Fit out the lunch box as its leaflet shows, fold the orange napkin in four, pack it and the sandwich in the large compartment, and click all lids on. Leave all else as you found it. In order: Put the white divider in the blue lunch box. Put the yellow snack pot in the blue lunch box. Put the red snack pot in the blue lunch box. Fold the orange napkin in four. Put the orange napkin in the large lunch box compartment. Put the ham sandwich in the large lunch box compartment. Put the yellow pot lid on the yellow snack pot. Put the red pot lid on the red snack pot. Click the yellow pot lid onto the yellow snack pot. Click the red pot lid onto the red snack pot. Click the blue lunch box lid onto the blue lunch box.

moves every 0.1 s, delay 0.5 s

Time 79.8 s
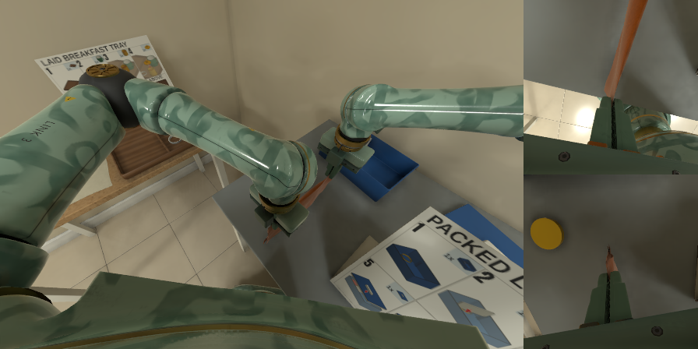C555 R548607320500600500568500426002e608533283 L507606285500600500567500426002e441543314 E507554

R482520520 L482520520
R483520519 L484520518
R485520518 L485520517
R486520517 L486520516
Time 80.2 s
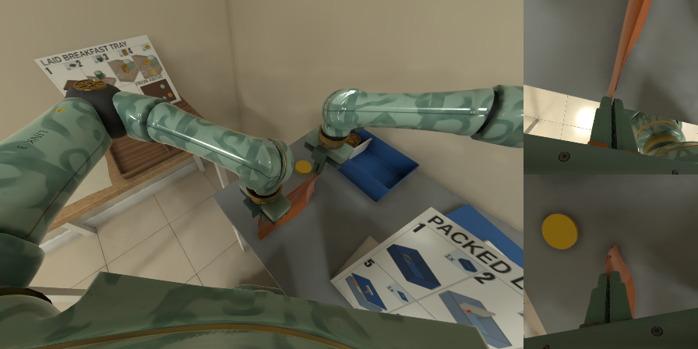C555 R541614329500600499567499426002e598538290 L500614294500600500567499426002e431549312 E507554

R486521516 L486521516
R486522516 L486521516e488516491
R487521515 L487520514
R489518514 L488518513
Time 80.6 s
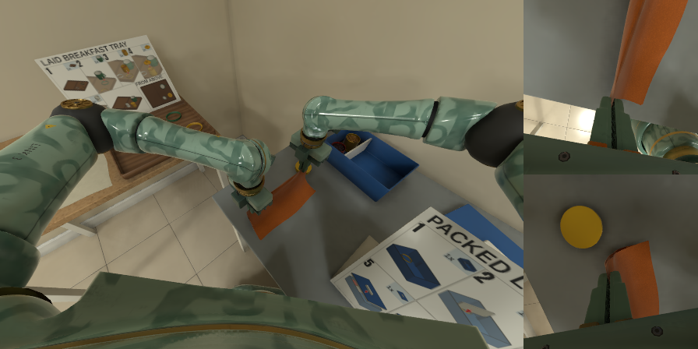C555 R531624339500600499567499426002e584548296 L491624304500600500567500426002e419557309 E507554

R491513511 L492513510
R493508508501500500518 L494508507500500500518
R495503506 L494503506
R495500506501500500522 L494500506501500500518
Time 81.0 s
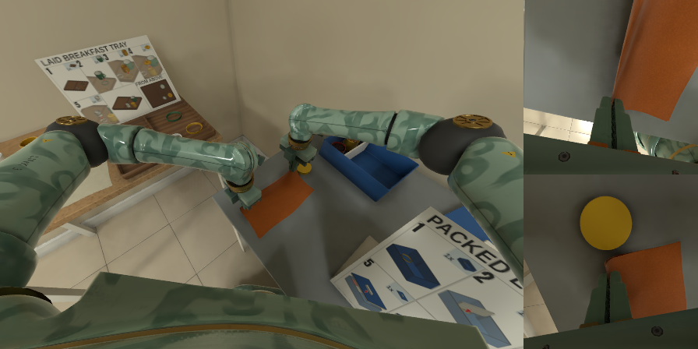C555 R525634346500600499567499426002e572556297 L485634311500600499567500426002e414564305 E507554

R493499508 L493499508
R491499510 L492499509
R490497510 L491498510
R490496510 L491496511
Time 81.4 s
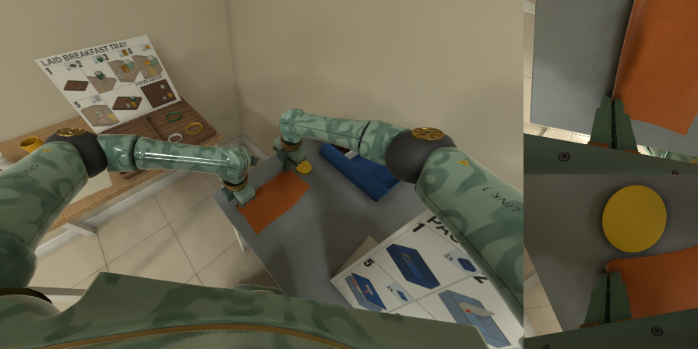C555 R522639350500600499567500426002e565559297 L481639315500600499567500426007e412565304 E507554

R494497506 L494496507
hold
hold
hold
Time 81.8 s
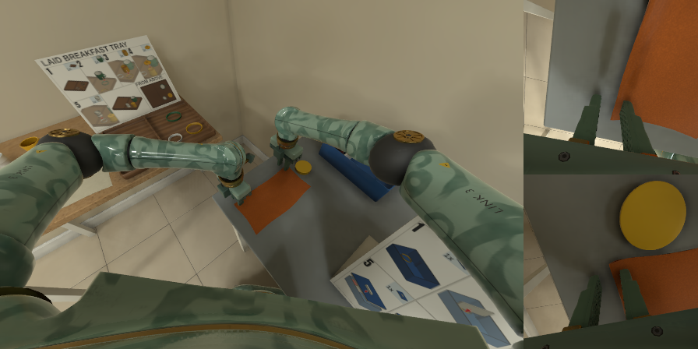C555 R518640354500600500568500426024e558560297 L478639318500600500567500426025e410565303 E507554

R500483500 L501483499
R500467500 L503468499500499500500
R500456499e519472507 L509473499500492501500
R503453498500501501500e520469507 L514486499499485501500
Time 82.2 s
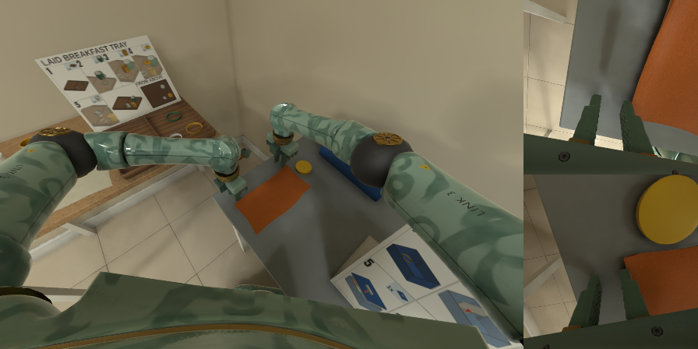C555 R516639356500600500567500426024e551561296 L475638322500600500567500426025e408564303 E507554

R516459497500503500500 L515493500499482500500
R531469495499504500500 L515496500500482500500
R543483494499505500500 L515497500500481500500
R549495493500506501500 L516497500500481500500
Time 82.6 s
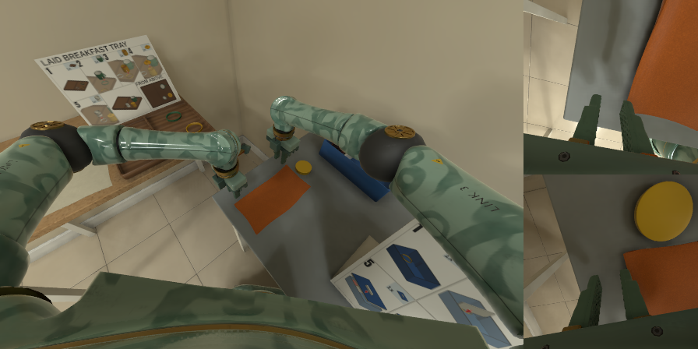C555 R516632356500600501568500426024e555557298 L476631321500600500568500426025e407560304 E507554

R551502493500506500500 L516498500500481500500
R550504493499506500500e538497488 L515499500500482500508
R549504493499506500500 L514499500500482500500
R547503493499506500500 L515499500500481500510
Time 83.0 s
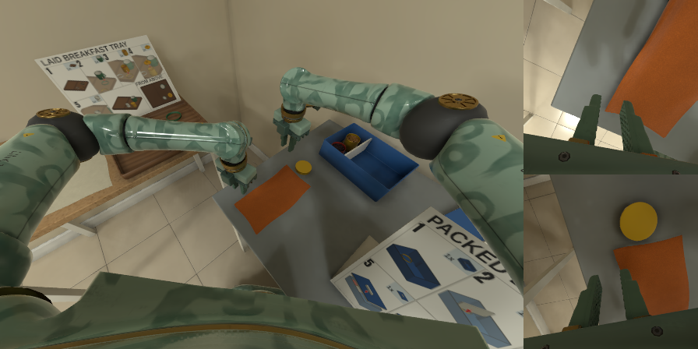C555 R523614355500600501565501424024e568545299 L482627322499600500584500446025e413557307 E507554

R538503494500505500500 L515499500500481500500
R528503496500504500500 L515499500500481499508
R514501498 L515499500500482499500
L515500501500481500508
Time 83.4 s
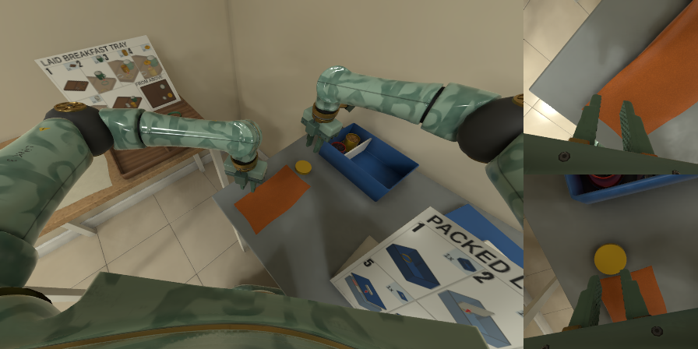C555 R545614353500600501558501418024e587543295 L489626322499600499596500472031e420555309 E507554

L515500500500481500500
L515499500500481500500
R500499499 L515499500500482500500
L515499500500482500500
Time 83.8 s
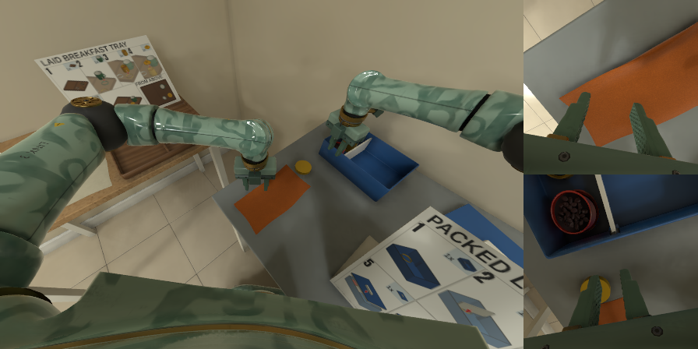C555 R561615351499600501551501414024e598544290 L496626322500600499600500502049e426554311 E507554

L515499500500482500500
L514500500500482500500
L511500500501485500500
L508499500501490500500
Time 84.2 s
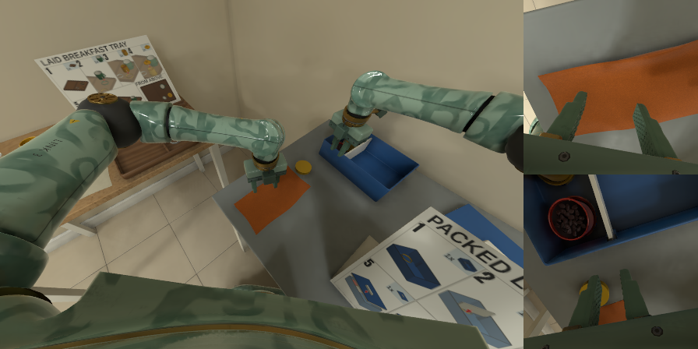C555 R563615351499600500551501414024e599544289 L503626323500600499595500531057e433553312 E507554

L505499499500494499500
hold
L500500500500500500500
hold
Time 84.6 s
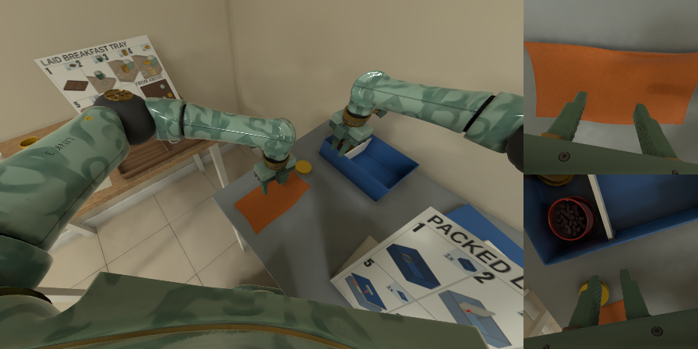C555 R563615351500600500551501414024e599544289 L509626323500600499583501556057e440552313 E507554

hold
L498511499501502500500
L497522498501504500500
L498524498
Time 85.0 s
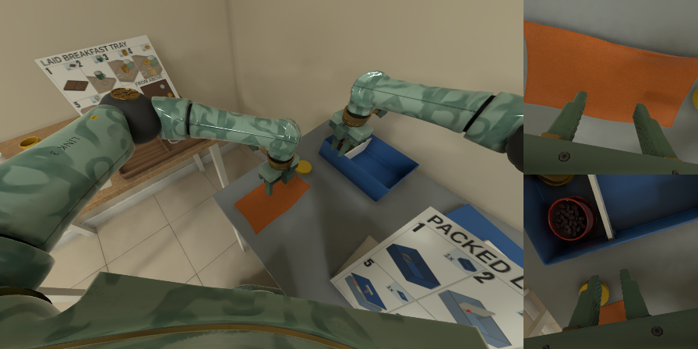C555 R563615351500600500551501414024e599544289 L512626323500600499576500565057e442551313 E507554

L499522498
L499518499
L500514499
L500512499
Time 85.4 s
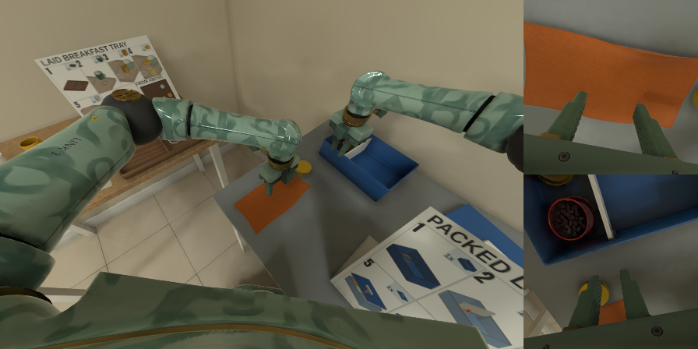C555 R563615351499600500551501414024e599544289 L511628323500600500577500564057e442553313 E507554

L500510500500500500481
L500507499
L500507500500500500490
L500507500500500499490
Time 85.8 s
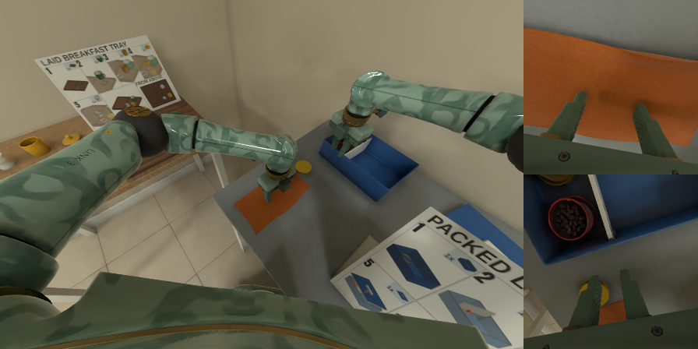C555 R563615351499600500551501414024e599544289 L511638322500600500579500562057e443559311 E507554

L500507499500499499490
L499507499500499500490
L500507499500500500490
L499507500500500499490
